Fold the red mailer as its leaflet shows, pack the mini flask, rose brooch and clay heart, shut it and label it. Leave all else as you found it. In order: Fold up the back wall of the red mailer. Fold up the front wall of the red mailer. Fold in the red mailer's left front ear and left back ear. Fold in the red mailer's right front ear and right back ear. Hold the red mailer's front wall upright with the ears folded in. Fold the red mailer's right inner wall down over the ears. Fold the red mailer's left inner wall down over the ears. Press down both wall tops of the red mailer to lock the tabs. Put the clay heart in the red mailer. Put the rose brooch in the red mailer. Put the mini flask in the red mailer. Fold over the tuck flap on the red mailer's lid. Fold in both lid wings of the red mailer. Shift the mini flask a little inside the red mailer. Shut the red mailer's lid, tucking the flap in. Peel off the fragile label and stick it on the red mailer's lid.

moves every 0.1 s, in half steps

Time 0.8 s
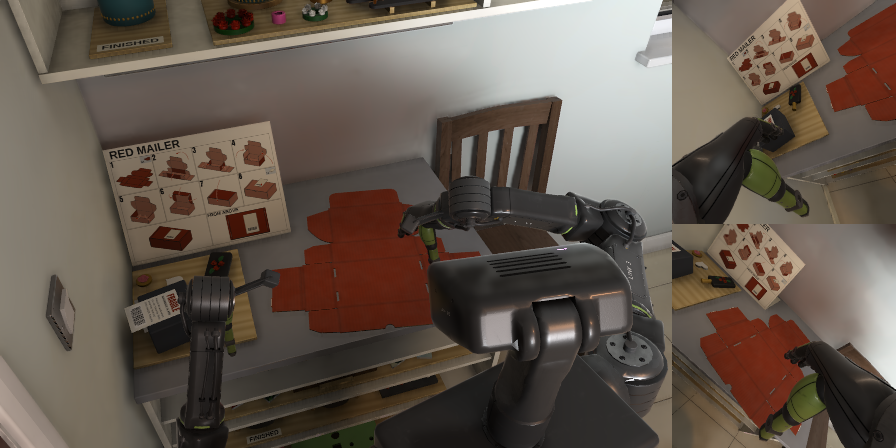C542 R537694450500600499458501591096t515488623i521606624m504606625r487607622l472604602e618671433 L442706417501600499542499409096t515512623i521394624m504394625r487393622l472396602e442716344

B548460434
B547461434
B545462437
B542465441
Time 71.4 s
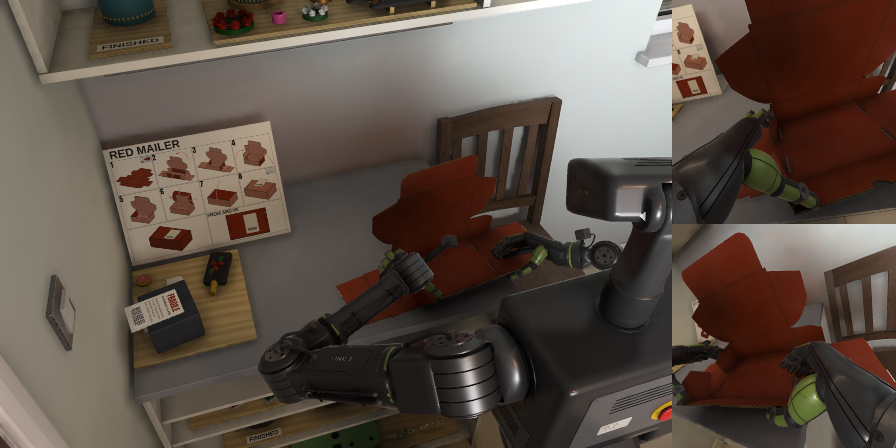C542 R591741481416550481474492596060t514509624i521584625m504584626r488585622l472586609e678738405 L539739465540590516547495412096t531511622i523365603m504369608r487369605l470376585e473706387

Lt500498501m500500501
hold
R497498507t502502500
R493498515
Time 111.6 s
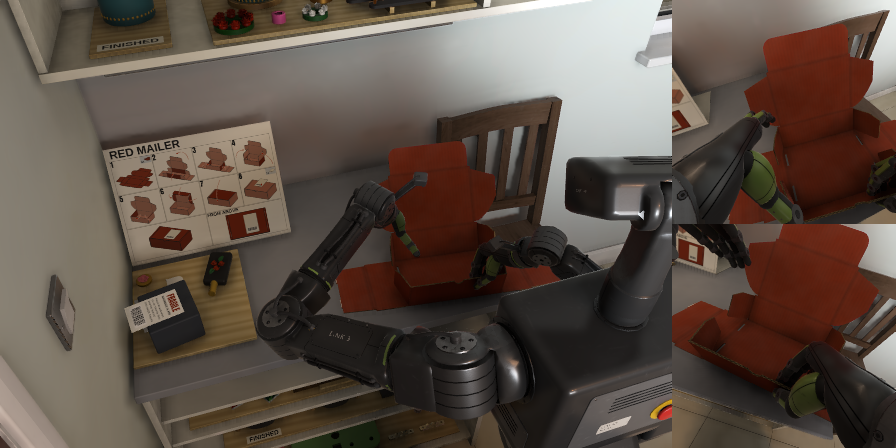C542 R571741467464592486480507598000t516535623i521547624m504548624r487548621l473548609e655737429 L532717480548587495528479406096t515537606i521370607m504369608r487369605l469375583e473692399

L487496499484464488500
L494498499490478493500
hold
hold
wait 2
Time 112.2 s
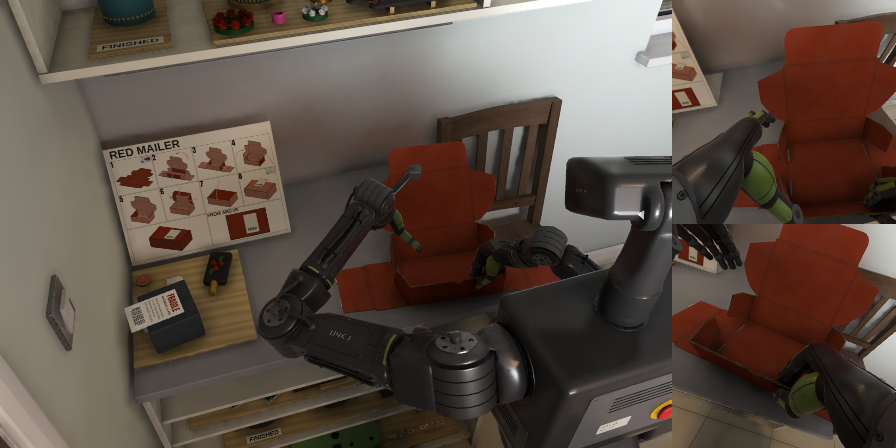C542 R571741467464592486480507598000t516535623i521547624m504548624r487548621l473548609e655737429 L530717480552585496539472413096t515537606i521370607m504369608r487369605l469375583e473691399

hold
L503496497
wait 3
Lt505494508
Lt507484513
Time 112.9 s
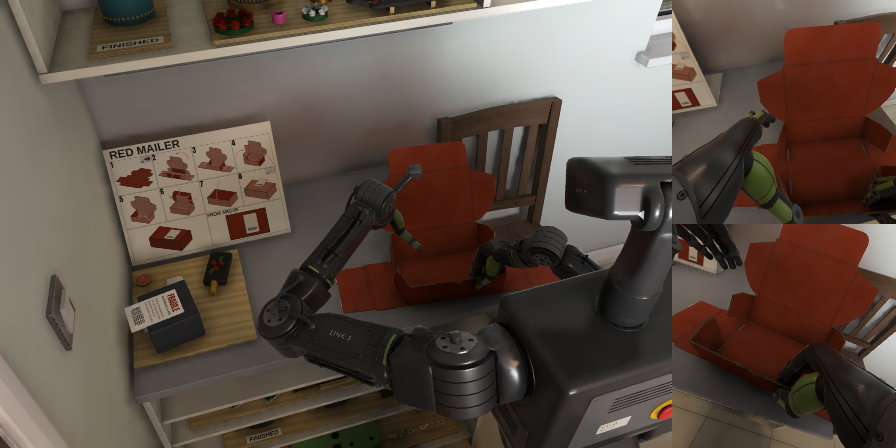C542 R571741467464592486480507598000t516535623i521547624m504548624r487548621l473548609e655737429 L531717480552585496539472412096t516536608i521370607m504369608r487369605l469375583e473691399

Lt507481513
Lt506481510
Ri498486492m500491495 Lt503479508
Lt502481506
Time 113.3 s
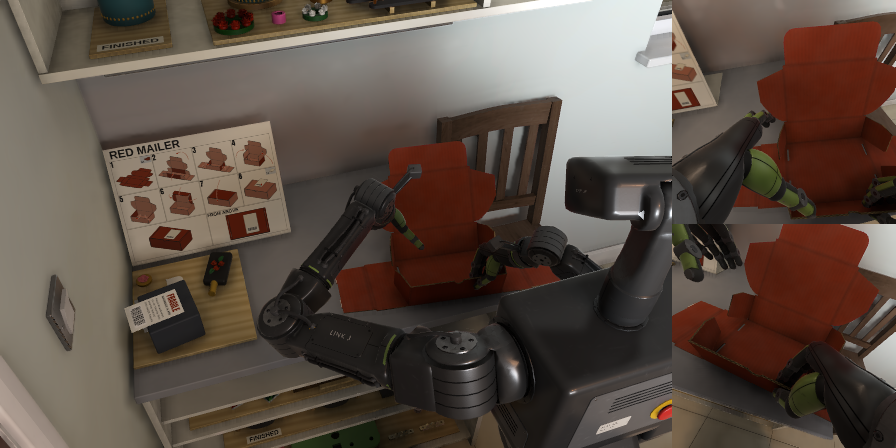C542 R571741467464592486480507598000t516535623i521547624m503548624r487548621l473548609e655737429 L531717480552585496539472412096t524513623i521370607m504369608r487369605l469375583e473691399

Lt501484503
hold
hold
R501504498 L512518512495504502500t500499500
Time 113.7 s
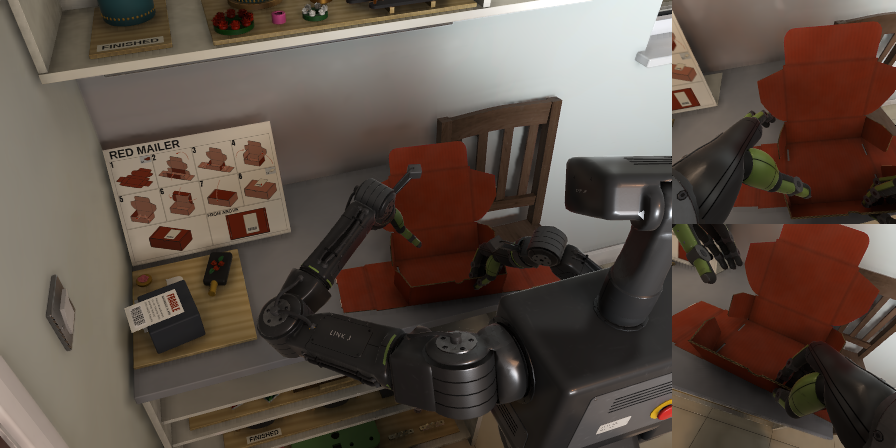C542 R571741467464592486480507598000t516535623i522547623m502548624r487548621l473548609e655737429 L531717480552585496539472412096t525497626i521370607m504369608r487369605l469375583e473691399

R501506498 L521538521492508503500t502501500
Rm503490494 L519542515492508503500
L513536501t501501500
L509530491499502502500t499500500
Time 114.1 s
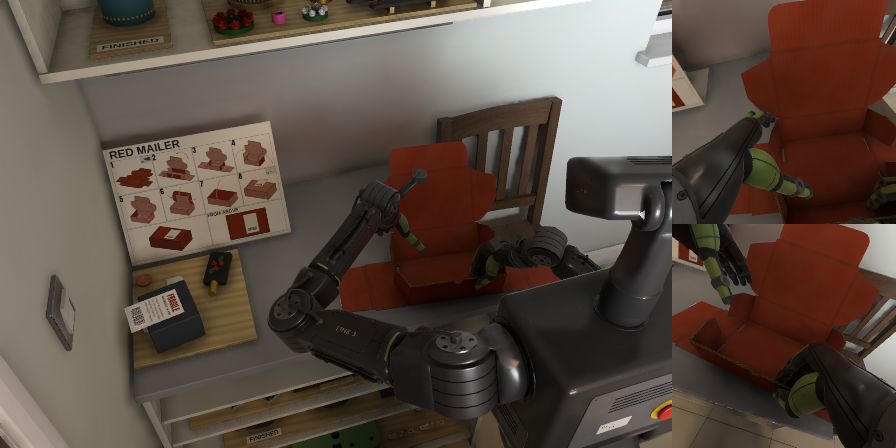C542 R571741467464592486480506598000t516535623i522547623m503548624r487548621l473548609e655737429 L534725483550586489535468412096t527498626i521370607m504369608r487369605l469375583e477694404

L504526486t498500500
Rt501529486m502491495 L502522486
L504522486
L505516485
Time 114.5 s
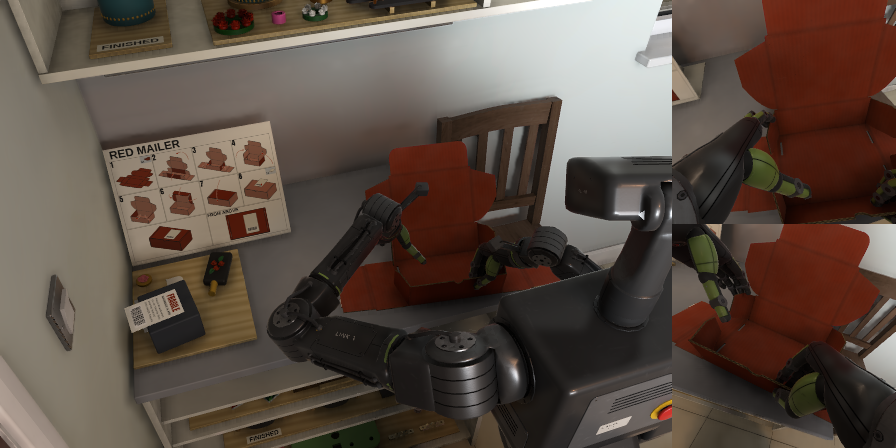C542 R571741467464592487480506598000t516535623i522547623m502548624r487548621l473548609e655737429 L535731480550586489535468412096t525498626i522369606m504369608r487369605l469375583e476697401

L506514478t501500500i499501501
L505512474i498503502m499501500
L506512472i497505504m499500500e491498487
Ri498486492m503490494 L506514472i497507505
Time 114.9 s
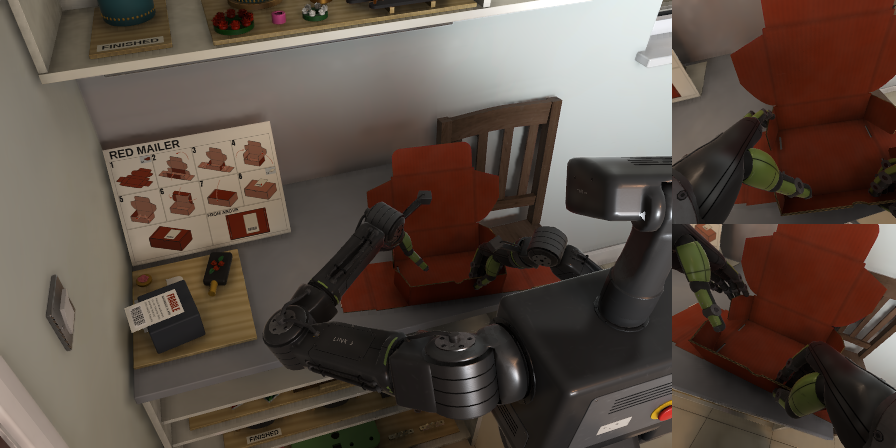C542 R571741467464592487480506598000t516535623i522547623m502548624r487548621l473548609e655737429 L535732476549586491535471411096t526498626i524365603m503369608r487369605l469375583e474697398

L505516474i497505504m501501501
L507518475
L507520475m501501500
R503506499 L506518483
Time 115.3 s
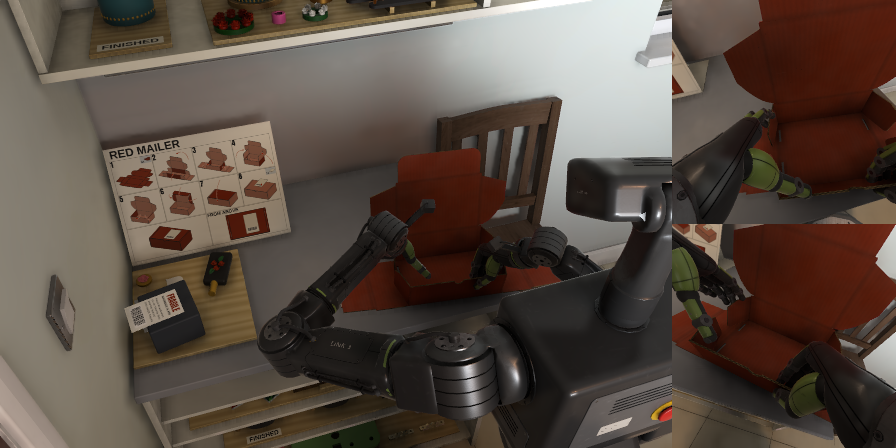C542 R571741467464592487480506598000t516535623i520547623m503548624r487548621l473548609e655737429 L536733471549587493536472411096t526498626i526365603m504369608r487369605l469375583e472698394

Li495506504
hold
hold
hold
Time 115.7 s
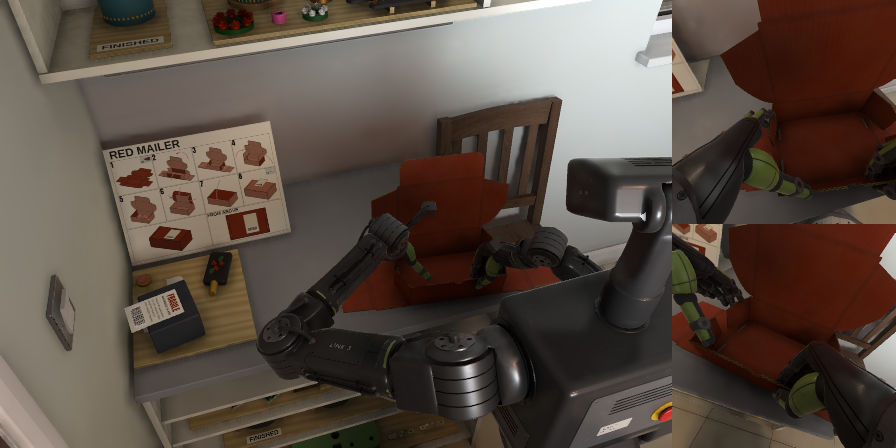C542 R571741467464592487480506598000t516535623i520547623m503548624r487548621l473548609e655737429 L536733470549587493536473411096t526498626i525366603m504369608r487369605l469375583e472698394

R501506503492500498500 L503518493492500498500
R501506507484500497500 L503520488496502500500
R501508507480502495500 L504520486497502501500
R501508507480502495500 L504518486498500499500
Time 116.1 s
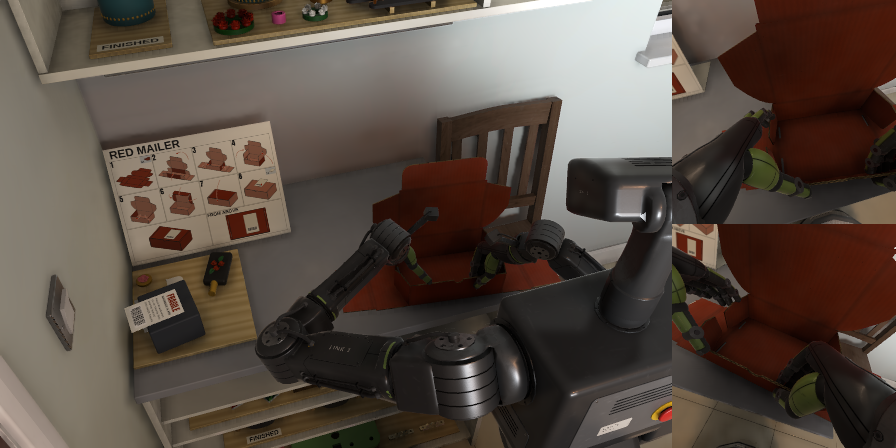C542 R571741468465591479480515597000t516535623i520547623m503548624r487548621l473548609e653736431 L537734469547588495536476410096t526498626i524366604m504369608r487369605l469375583e472699392

L503516493496500498500
L502510496
R503506497498500499500t500530486i500487493m503489493r501497499
hold
hold
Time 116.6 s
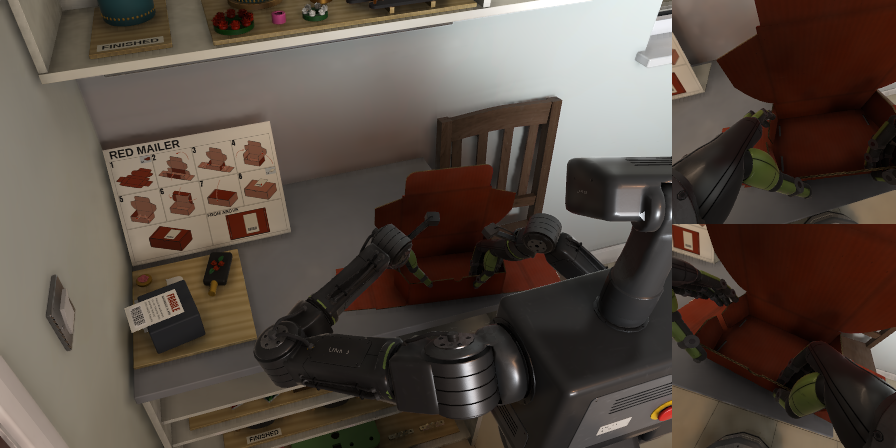C542 R571741468466590475480519596000t515535623i519547623m503548624r488548621l473548609e652735432 L537735468547588497536478409096t526498626i524366604m504369608r487369605l469375583e471699391

L502516496503500503500
L503524495512502508500
L503526495516502508500
L503526495515502507500
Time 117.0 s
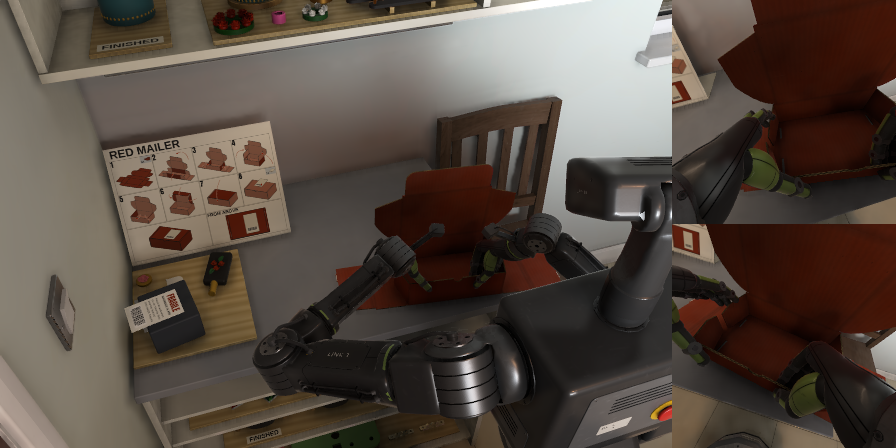C542 R571741468466591475480519596000t515535623i519547623m503548624r488548621l473548609e652735432 L537737468544590505536488407096t526498626i524367604m504369608r487369605l469375583e471702387

R503506499 L503518497507502503500
hold
hold
hold
R503502499t500516494i501493497m502494496r500499499 L501504503
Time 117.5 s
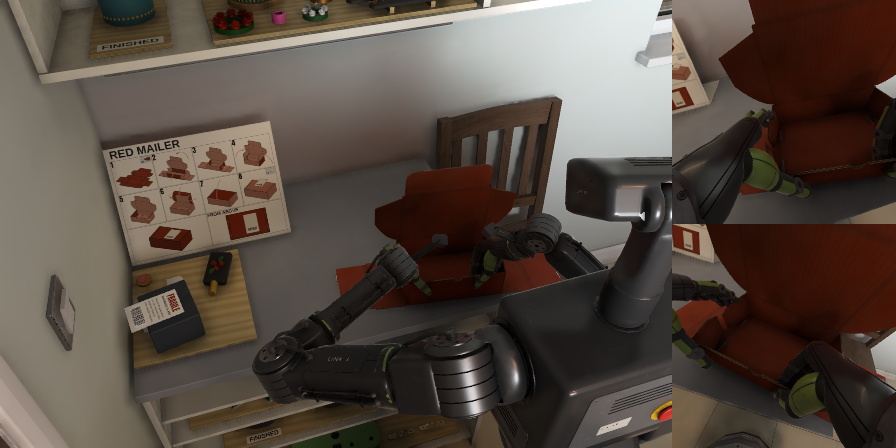C542 R571741468466591475480519596000t515535623i519547623m503548624r488548621l473548609e652735432 L537739468541590512535496406096t526498626i524366604m504369608r487369605l469375583e471703385

R503498499t499500500i500499500m500499500r500499500 L499502506
Rt500498500i500502500m499502500r500502500l500502500 L499502506
R503496499t500496500i499504500m499504500r500504500l500505500
R509476500t500491500i499511500m499517500r500516500l499511501 Lt503505499
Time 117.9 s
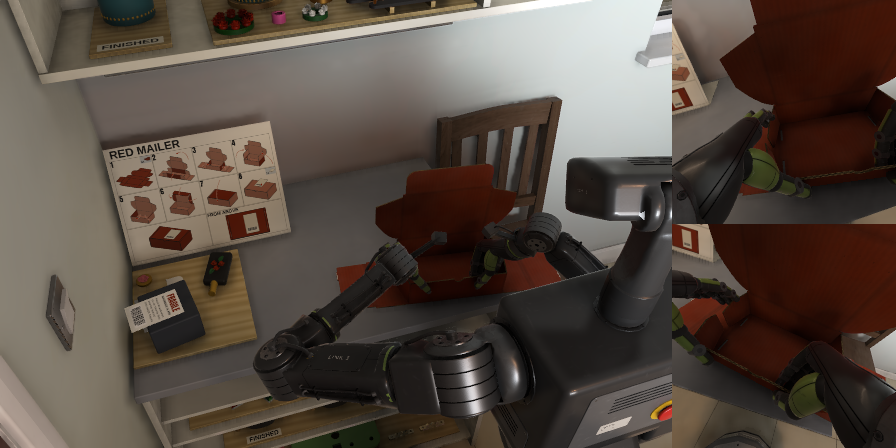C542 R571741468466591474480520596003t515532623i519549623m502550624r487550621l473549609e652735433 L537739469541590511535495406096t526498626i523367604m504369608r487369605l469375583e471703386

R515452500t500482500i500524501m499521500r500520501l499525501e499482526
R520438500t500488501i501520502m501515501r500519500
R527438504504498502500t500496501i502514502m502511501r500510500l500514500e515472535 Lt503505498
R546452510515490505500r500506499l501506499e562470522 Lt503505498
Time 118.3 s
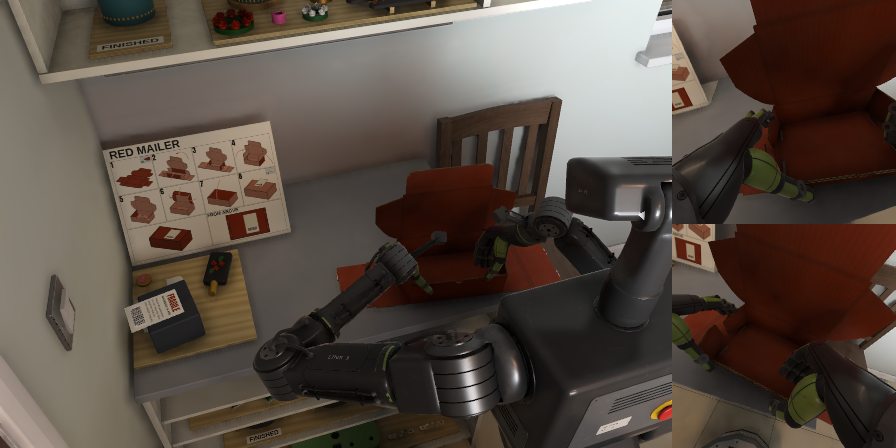C542 R576729469466591475479519596037t515518624i520571625m503569625r487571622l472573610e653731439 L537739469541590511535495406096t529504625i524367604m504369608r487369605l469375583e471703386

R565468517529484509500r500503500e599480491
R578480518536482512500 Lt503504498
R581488520538480513500 Lt503502499
R579492519540478514500e618486416 Lt498495502
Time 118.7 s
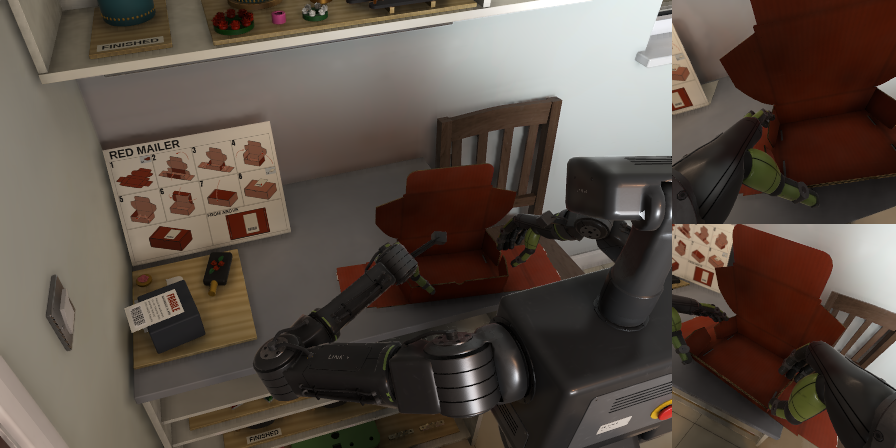C542 R591724474461592494466492594038t515520624i521573625m504573625r487574622l473576609e677727431 L537739469541590511535495406096t532509622i523367604m504369608r487369605l469375583e471703386

R577494520540478514500e606482404 Lt497492503
R579496521540478514500e601468401 Lt500498501
R578500523540478514500e594450405 Lt503504499
R572514520538478513500
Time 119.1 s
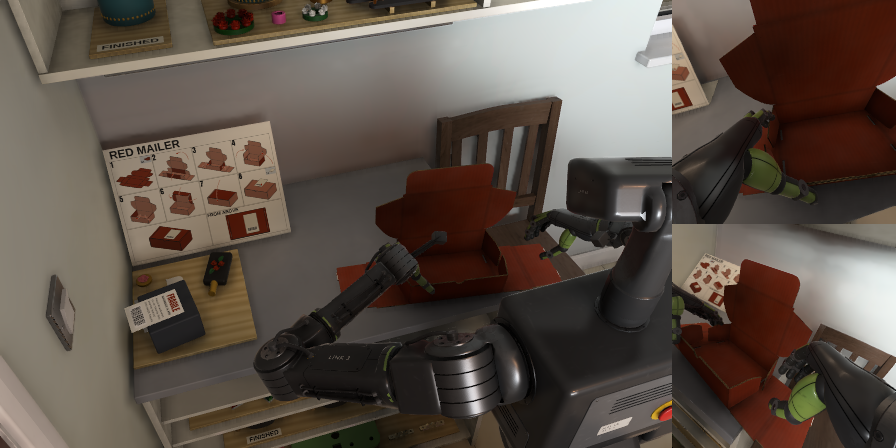C542 R609723479451586514454461580038t515520624i521573625m504573625r487574622l473576609e700719410 L537739469541590511535495406096t532507624i523367604m504369608r487369605l469375583e471703386

R567526518536480512500 Lt504503499
R552528515530486512500 Lt495500500
R538526513521490507500e533452482 Lt491499501
R532524512515494505500e496516472 Lt490499501
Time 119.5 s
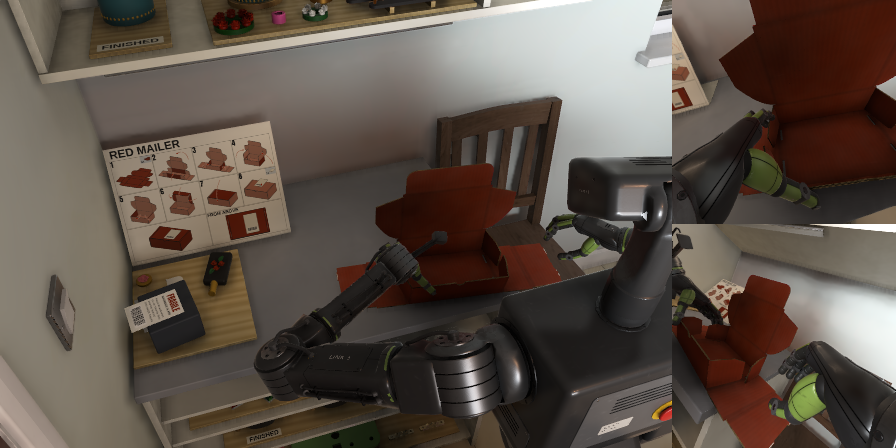C542 R620728483443578525450443565038t515520624i521573625m504573625r487574622l473576609e712704401 L537739469541590511535495406096t532511623i523367604m504369608r487369605l469375583e471703386

R531522510515494505500e467566456 Lt498499500
R535526510519490507500e442592449 Lt509500499
R549538514527486508500e415608454 Lt509499499
R560548517533482511500e407598473 Lt502499500
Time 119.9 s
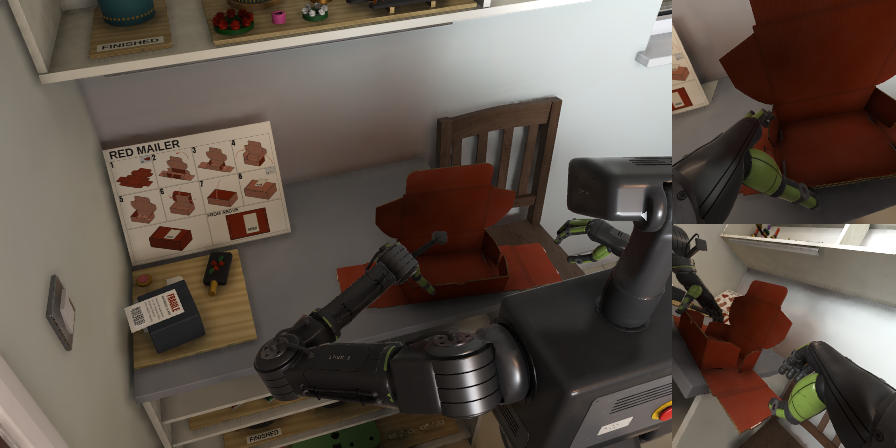C542 R630736486437570533449430550038t515520624i521573625m504573625r487574622l473576609e700723391 L537739469541590511535495406096t533511622i523367604m504369608r487369605l469375583e471703386

R562554518534482511500 Lt496499501
R552558515532484508500 Lt499500500
R526566510520490505500 Lt503500500
R502570505508496502500 Lt505500500
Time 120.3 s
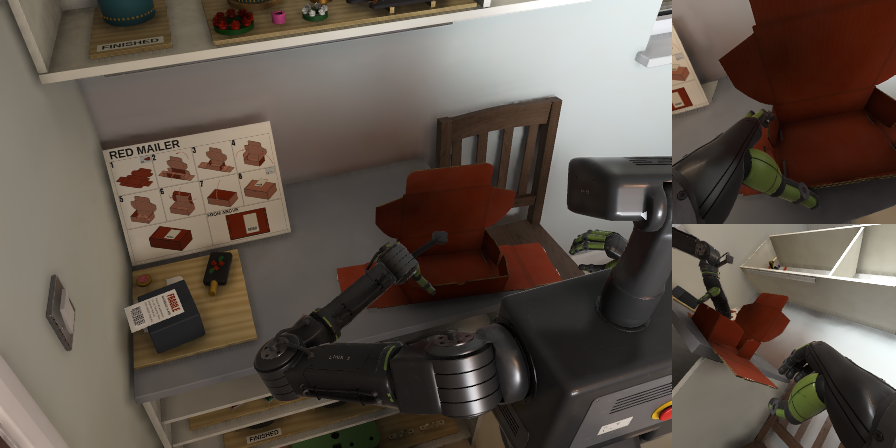C542 R640749489428557539451418528038t515520624i521573625m504573625r487574622l473576609e685735393 L537739469541590511535495406096t532511622i523367604m504369608r487369605l469375583e471703386

R490574502503498499500 Lt503500500
R487572500 Lt494499501
R487564500 Lt490499501
R489550499 Lt490499501
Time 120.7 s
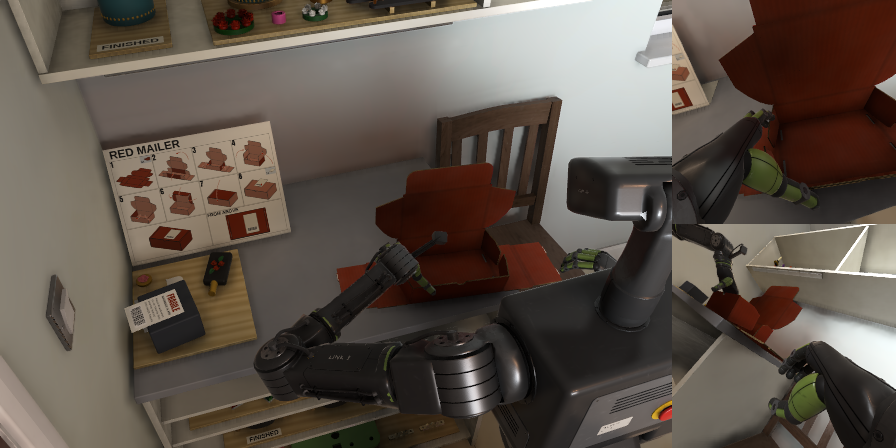C542 R637764490427556539450417527038t515520624i521573625m504573625r487574622l473576609e678739397 L537739469541590511535495406096t529511623i523367604m504369608r487369605l469375583e471703386

R496524500 Lt497499500
R498506499 Lt507499499
Lt509499499
Lt506499500i497503502
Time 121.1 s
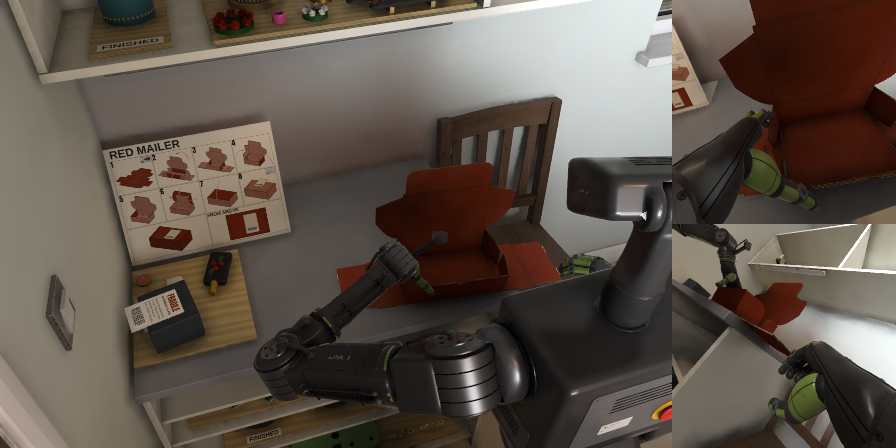C542 R637768490428557539450418527038t515520624i521573625m504573625r487574622l473576609e677739398 L537739469541590511535495406096t531510622i523367604m504369608r487369605l469375583e471703386

R491496500500498500500e505496503 Lt501499500i498503502
R467492505498494499500 Lt502500500
R453482507499490497500 Lt503500500i498503503
R455470506499486497500 Lt502500500
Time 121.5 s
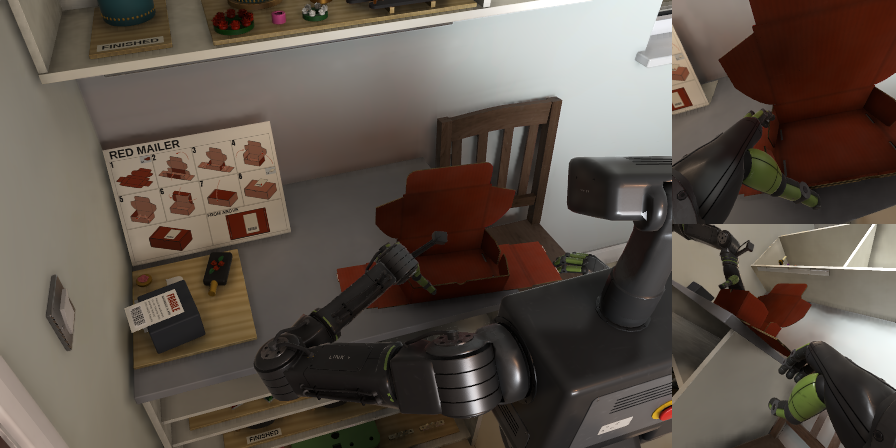C542 R631766490426558536448418525038t515520624i521573625m504573625r487574622l473576609e677739400 L537739469541590511535495406096t534511622i523367604m504369608r487369605l469375583e471703386

R465458504498482495500 Lt499500500
R477450503498482495500i501501500 Lt492500501i498504503
R483446499498484495500 Lt491499501
R484448497498486495500i501502500 Lt494499501
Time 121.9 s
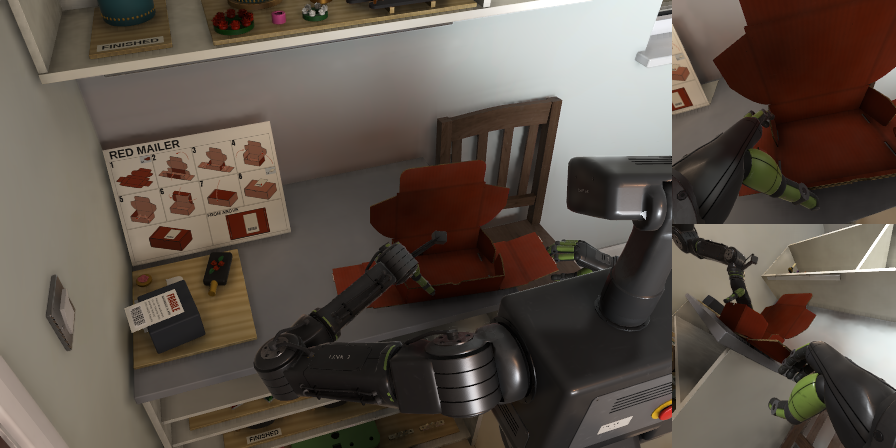C542 R625756491425561525442421519038t515520624i521572625m504573625r487574622l473576609e680737404 L537739469541590511535495406096t528511623i523365604m504369608r487369605l469375583e471703386

R481448498498486495500 Lt504499500
R479446497498486495500e524480524 Lt508499500
R479448497500488496500m501500500 Lt504500500
R476452495499490497500i500499500 Lt502500500
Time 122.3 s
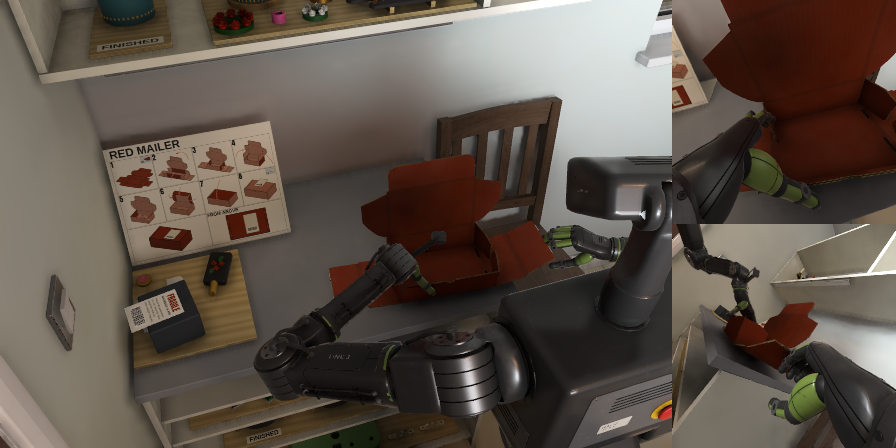C542 R621745490425564517438423514038t515520624i522574625m504573625r487574622l473576609e685733409 L537740469542590509535494407096t533511623i522370607m503369607r487369605l469375583e471703386

R469456495499490497500m501501501
R467458496501492498500 L502498501504500502500t505499499
R471466496502494501500 L501496503507498503500t499498500
R484482497m500501500 L501496503510498502500
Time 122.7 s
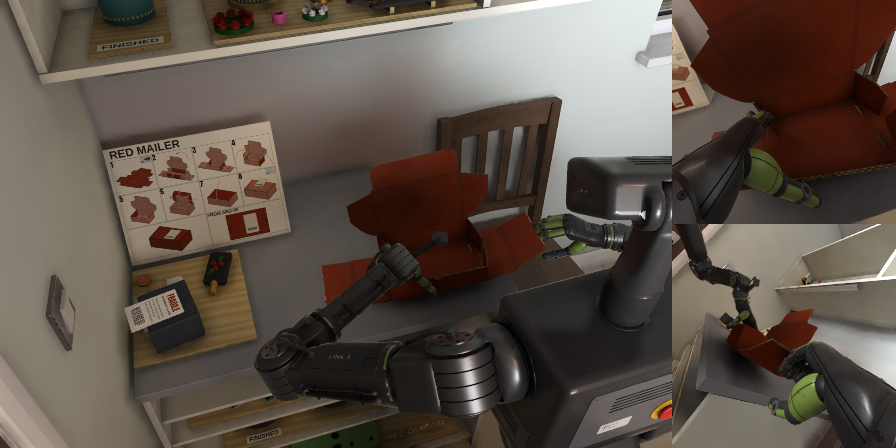C542 R614737490425565512436424510038t515520624i521573625m504573626r487574622l473576609e685731413 L537740470540591512536496407096t535511622i521370607m503369608r487369605l469375583e471703386

L501498503508500502500t497499501
R501498498500500500500 L499498502504500502500t495499501
L500498500t492499501
R501498498 Lt491499500
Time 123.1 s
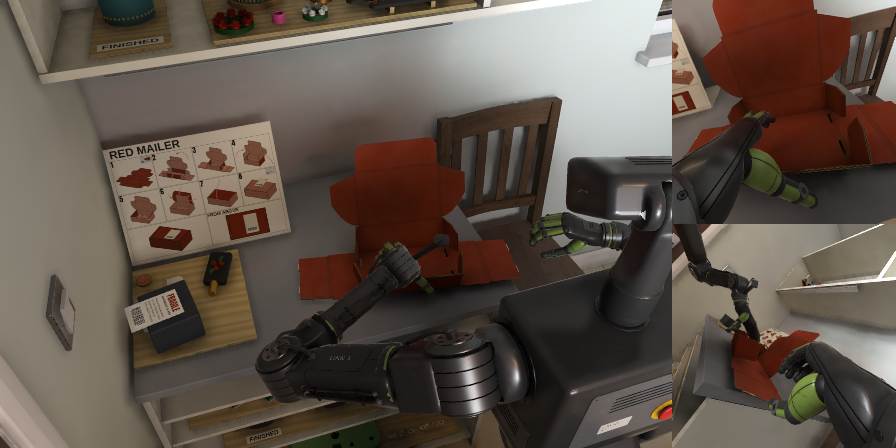C542 R614736489424564512436424510038t515520624i521573625m504574626r487574622l473576609e685731414 L537740471539591515536500407096t528509623i521370607m504369608r487369605l469375583e472704386

hold
Lt497500500
hold
L497498497t498500500
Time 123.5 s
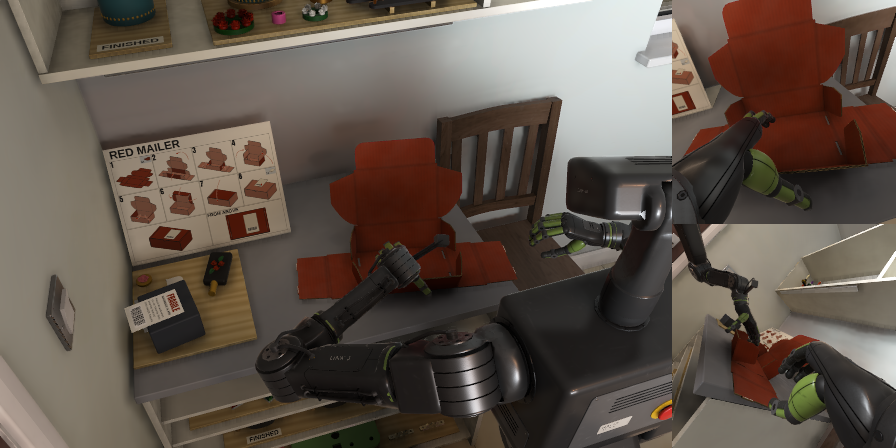C542 R614736489424564512436424510038t515520624i521573625m504574626r487574622l473576609e685731414 L537740471539591515536500407096t522508623i521370607m504369608r487369605l469375583e472704386

Lt500501500
Lt501500500
Lt500500501
Lt500499500
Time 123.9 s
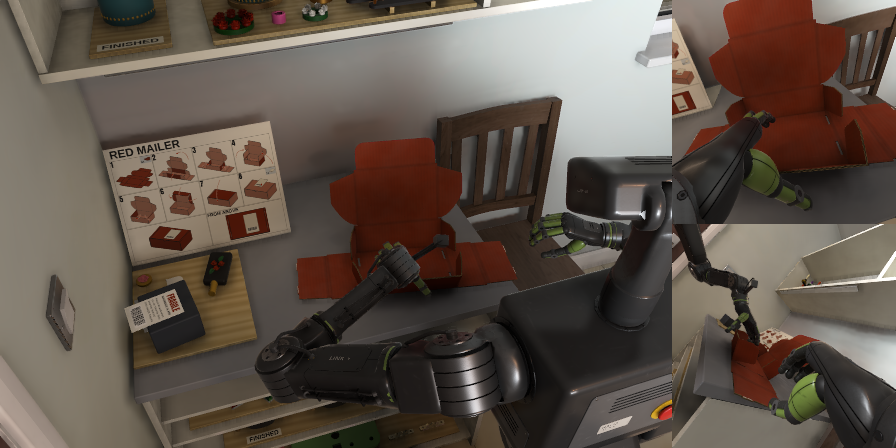C542 R614736489424564512436424510038t515520624i521573625m504574626r487574622l473576609e685731414 L537740470539591515536500407096t521508624i521370607m504369608r487369605l469375583e471704386

R501498498 L498496499t498505498i500506505m500507506r500507506l502506507
R516502509501504503500 L498476499t495521490i500501500m500500501r500500499l500501500
R536510523501508503500 L498452499502502501500t493527484i500499499m500499499l500499499
R551516532500510504500 L496446505504516506500t496521486i500497497
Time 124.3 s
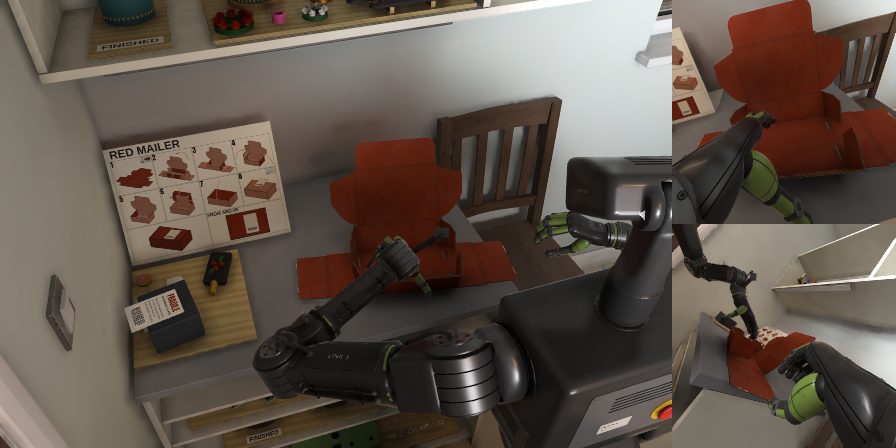C542 R619738493424563515438423512038t515520624i521573625m504574626r487574622l473576609e685731414 L536733471539591515534501406096t516530613i521371608m504370609r487370605l469376584e471702387

R559520538502512505500 L492456512506534511500t498511491r500498499
R561520539504514506500 L486472516507544514500t500504496e484460501
R559520538502514505500 L484484517509546515500e487466500
R554518536502512505500 L483488518510548516500e490472502
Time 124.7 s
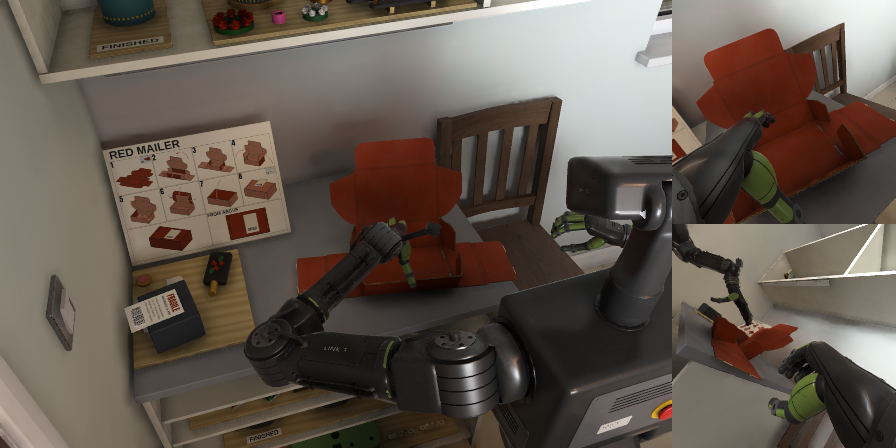C542 R633743502423559524444419517038t515520624i521573625m504574626r487574622l473576609e684731416 L533728475533594508501508400096t515537607i521370607m504370608r487369604l469375583e468694388

R546514530502512505500 L485488517510548516500t500500499
R527508517 L485486519510548516500
R511502505 L485490517509550515500
L485490517509548515500
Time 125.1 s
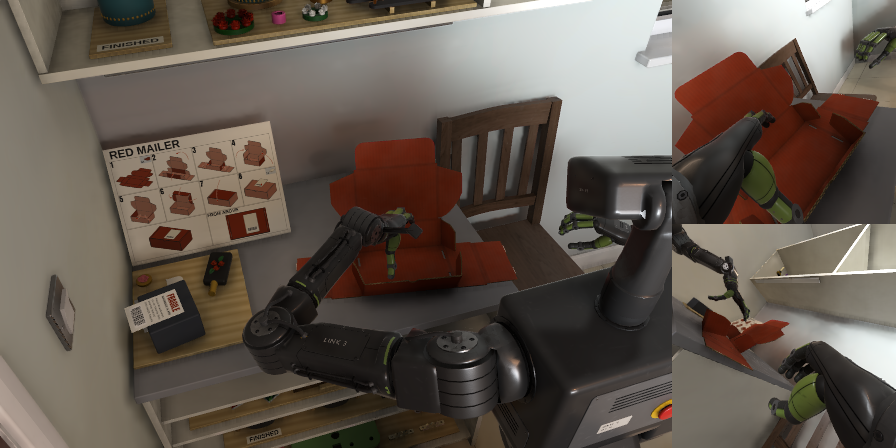C542 R638745506423557527446418519038t515520624i521573625m504574626r487574622l473576609e683730419 L530726479525597504467513406096t515537606i521370607m504370608r487369604l469375583e467690390

L485488517510548516500
L484488517510550516500
L484490517510550516500
L488496516510550518500
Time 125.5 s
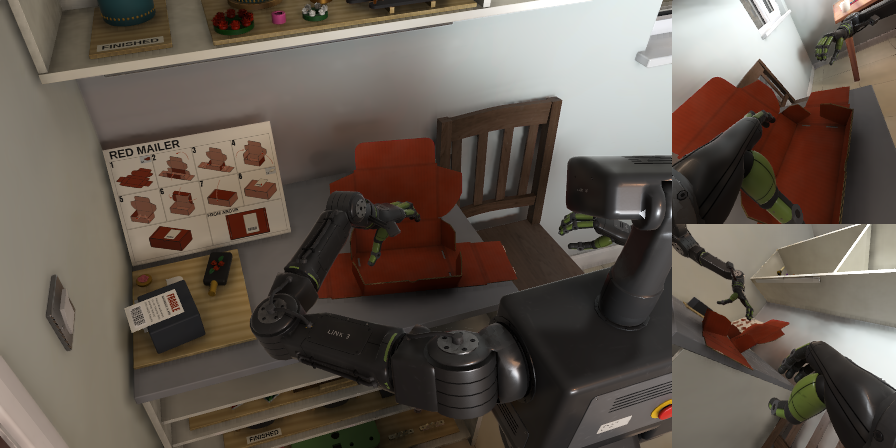C542 R638745506423558527446418519038t515520624i521573625m504574626r487574622l473576609e683730419 L526724483514599504430513429096t515536606i521370607m504370608r487369604l469375583e470688396

L490502517508548517500
L494524522503548517500
L502550525499548517500
L507566523497542516500
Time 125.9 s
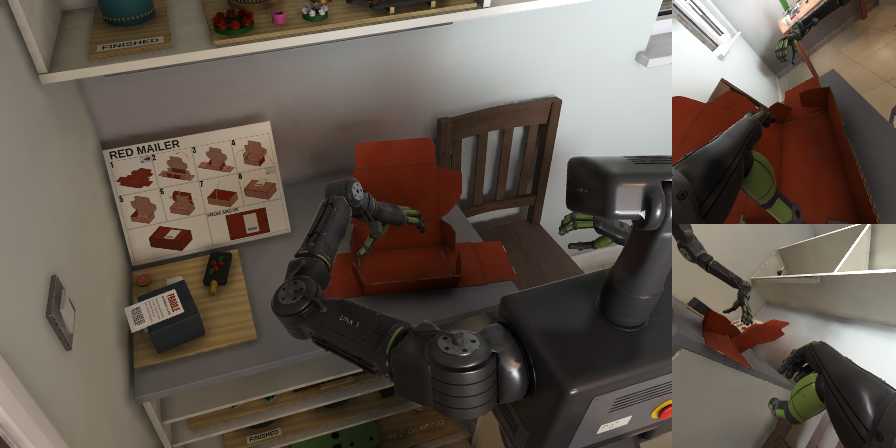C542 R638745506423558527446418519038t515520624i521573625m504574626r487574622l473576609e683730419 L525732489504600502409504460096t515536606i521370607m504370608r487369604l469375583e478689408

L509570519496534514500
R499496497 L506562511498522510500
L502548505499512506500
L498538499
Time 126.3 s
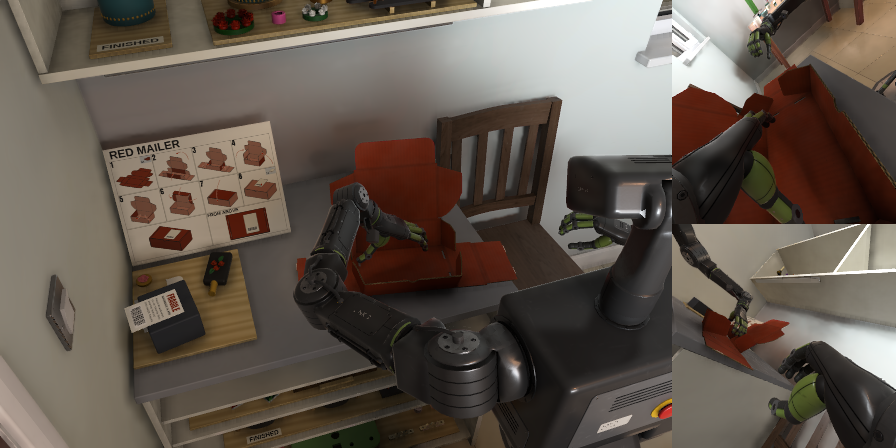C542 R638745506423558527446418519038t515520624i521573625m504574626r487574622l473576609e683730419 L526745491497600500404497474096t515536606i521370607m504370608r487369604l469375583e487693415

L499536497
L498534499e505508503
L498534499
L499532497
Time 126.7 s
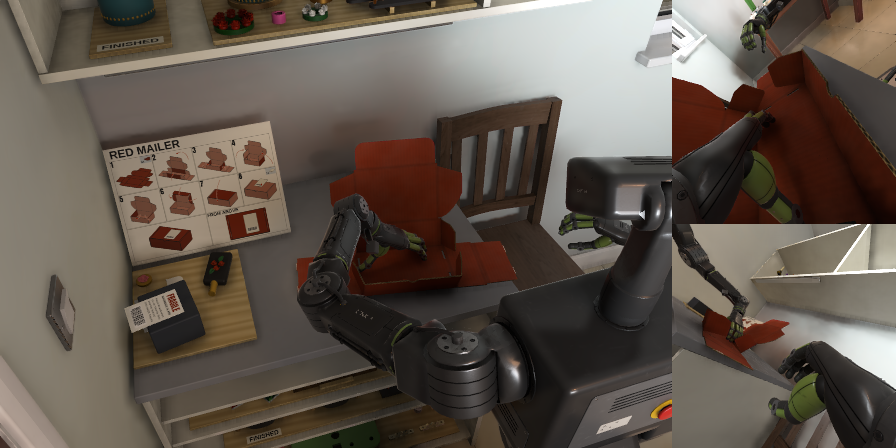C542 R638745506423558527446418519038t515520624i521573625m504574626r487574622l473576609e683731419 L526753491497600500404497474096t515536606i521370607m504370608r487369604l469375583e488696416

L499532497
L499520497
L498516495
Lm500504503
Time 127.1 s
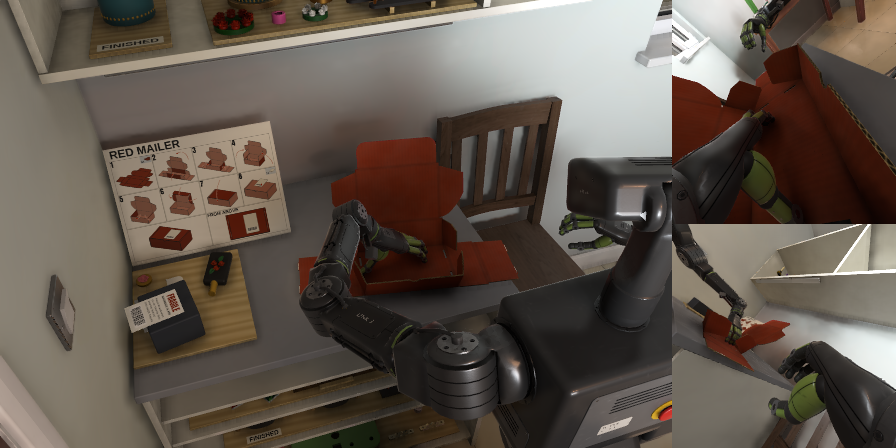C542 R638745506423558527446418519038t515520624i521573625m504574626r487574622l473576609e683731419 L526755492499600501404500473096t515537606i521369606m504367605r487369604l469375583e489698415

Lm500505504
Lm500505505
Lt500499501i500502502m500506505
L500516496m500506505
L515516491496496505500m500507505
L535516485496492505500m499507506
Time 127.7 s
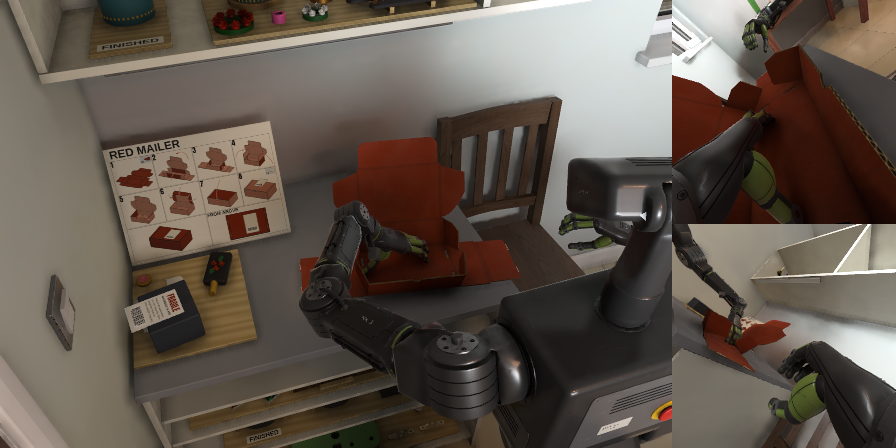C542 R638745506423558527446418519038t515520624i521573625m504574626r487574622l473576609e683731419 L528755491500600502404501472096t515537605i521370607m504368606r487369604l469375583e489698415

L549516481497488505500
L555516477497488505500t500499502m500507506
L555516477496488505500t501499502i501501501m500508506
L554518479496486505500
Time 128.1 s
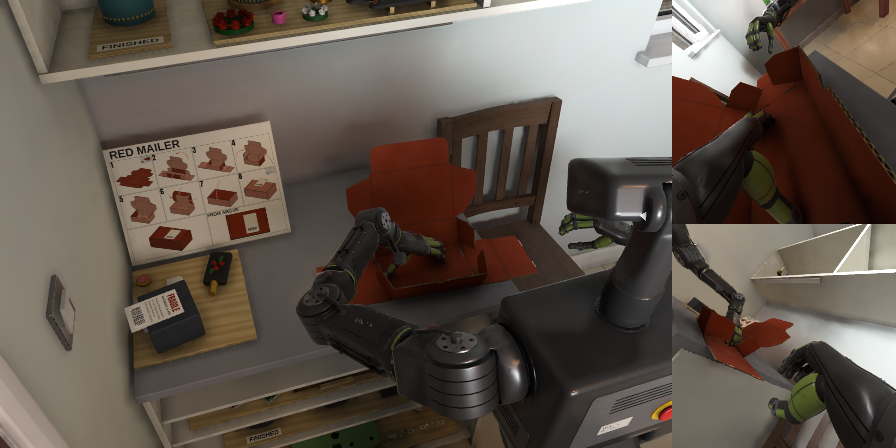C542 R638745506423558527446418519038t515520624i521573625m504574626r487574622l473576609e683731419 L541755488500600502407501462096t514537606i521371608m503368608r487369604l469375583e488700413

L552518478496488505500i501501500m501508505
L548518478496490505500t502499501m501509505e506500505
L532518484496492505500m502509505
L511518490t502499501
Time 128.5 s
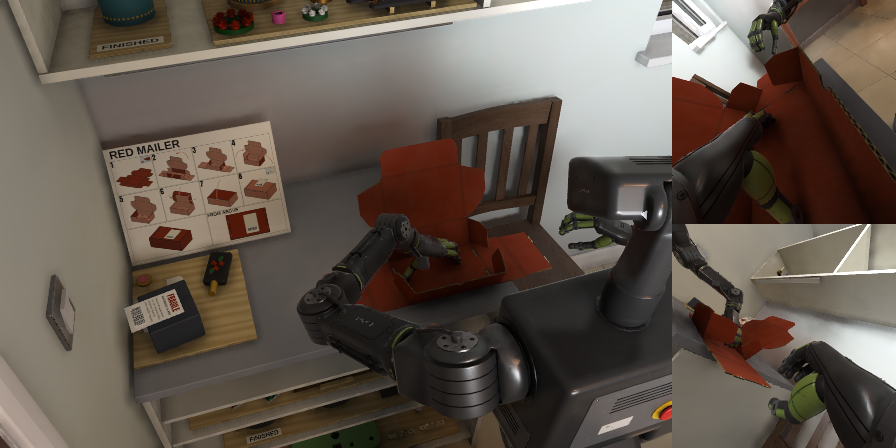C542 R638745506423558527446418519038t515520624i521573625m504574626r487574622l473576609e683730419 L549755486500600502410501455096t514537606i522372608m503369608r487369604l469375583e488700412

Lt502499501i500499500
Lm502509505
R498500499
R494520499
R490548498 Lt502498501
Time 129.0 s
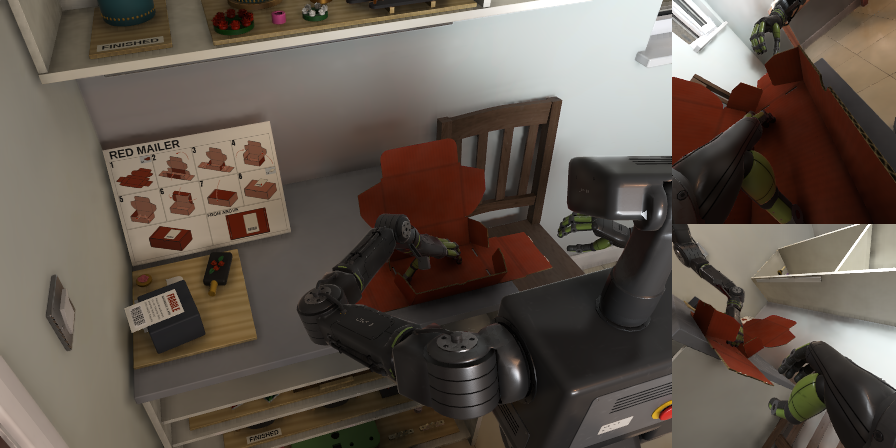C542 R637748506423558527446418519038t515520624i521573625m504574626r487574622l473576609e682731419 L549755486500600502410501455096t515537606i522370607m503369608r487369604l469375583e488700412

R486566498500502500500 Lm502509505
R482572496e476512509
R476568495e475510511
R468560492500498500500e473510512 Lt503498503
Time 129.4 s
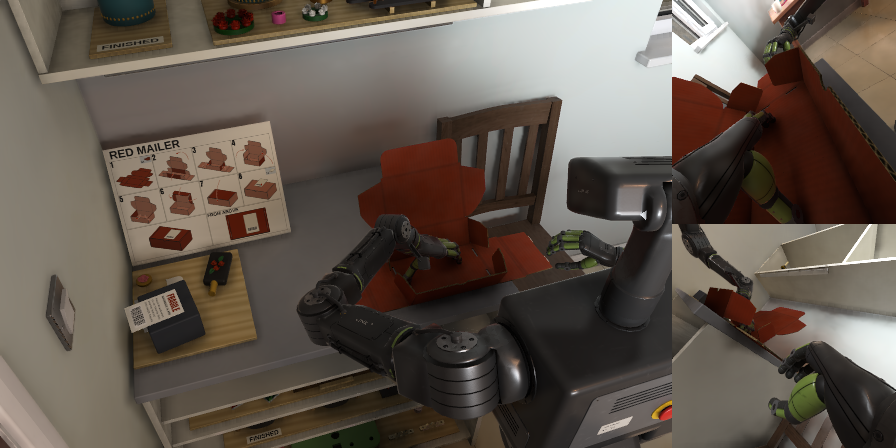C542 R633762505423557528446418520038t515520624i521573625m504574626r487574622l473576609e676733421 L549755486501600503411502455096t515537605i522370607m503369608r487369604l469375583e488701412

R457532489500494500500 Lm503509505
R447500487499492497500 Lt503497503
R454472490500488496500
R468456492500484496500
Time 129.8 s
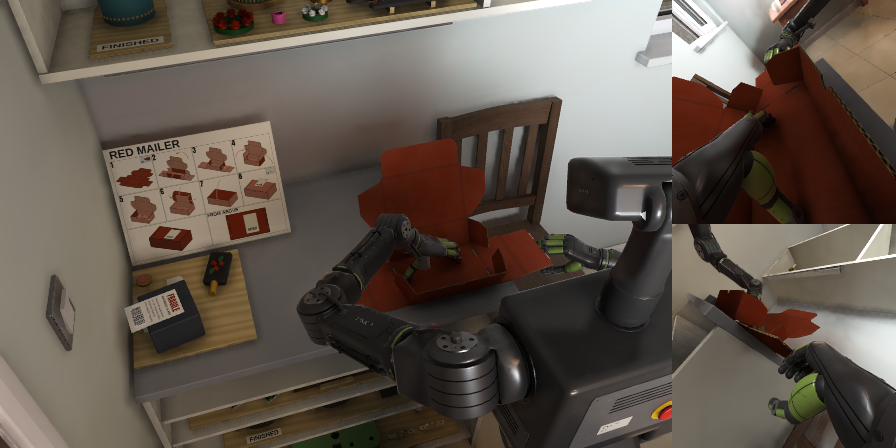C542 R623763503422559521443419515038t515520624i521573625m504573626r487574622l473576609e673735421 L549755486500600502411501455096t516537606i522370607m504369608r487369604l469375583e488700412

R480448495498482495500
R482448496498484495500 Lt501497502
R482446496501486494500 Lt501497503
R483446494499486493500m499500500
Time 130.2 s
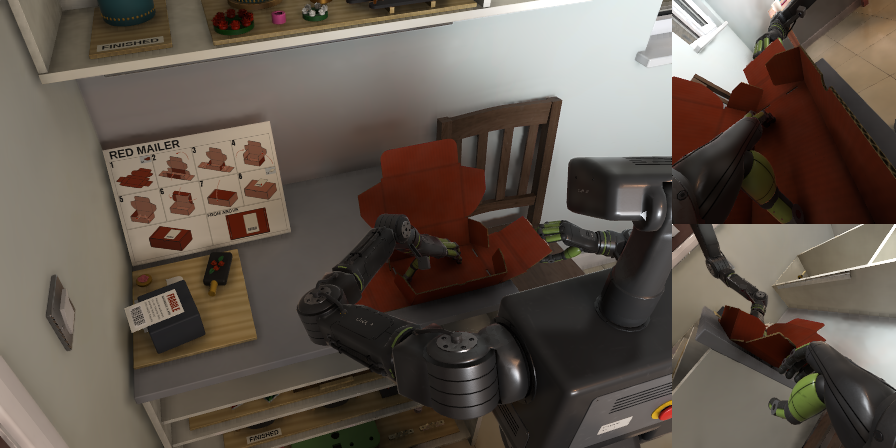C542 R619752502422562511439422509038t515520624i521573625m504573626r487574622l473576609e675732424 L549755486501600502411502455096t516537606i522370607m505370608r487369604l469375583e488700412

R481446493498486495500 Lm501509505
R479448493500488496500
R475452493502490496500m500501499
R470456493501490498500 Lt501496503
